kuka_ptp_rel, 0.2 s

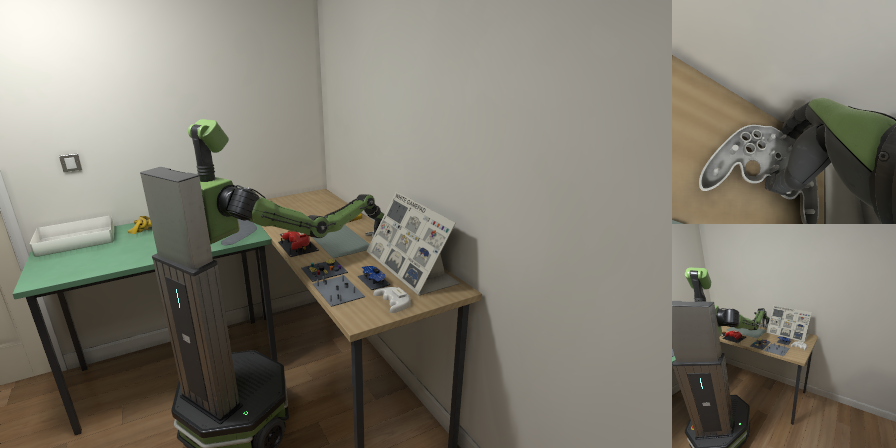R joints 54 20 49 -69 20, 713 -403 11, 0 0 -100, 84 -54 0, 62, tips 16 8 125, 23 84 125, 7 86 125, -10 40 61. Torso joints 614. Base. Camera -988 -1412 892, 73 56 -38, 59 -80 -4

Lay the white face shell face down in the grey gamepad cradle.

GRIP(46.6)
SET_thumb({thumb_x 0.3, thumb_y 0.9, thumb_z -0.7})
SET_ring({ring_x 0.0, ring_y 0.0, ring_z -1.8})
